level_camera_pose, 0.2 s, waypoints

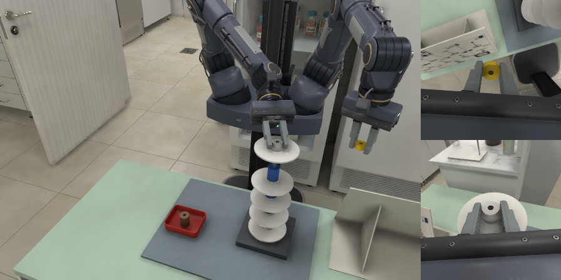R 157 480 685, 2 37 -93, -100 0 -2, 29. L 348 468 653, 0 100 0, -72 0 69, 25. Base. Camera 824, -1 56 83, 100 2 0
R539620421502537407400500498029 L587617413500600500428500569025 B500500500

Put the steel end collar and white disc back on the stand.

R539622421502537407400500498000 L587617413500600500428500569000
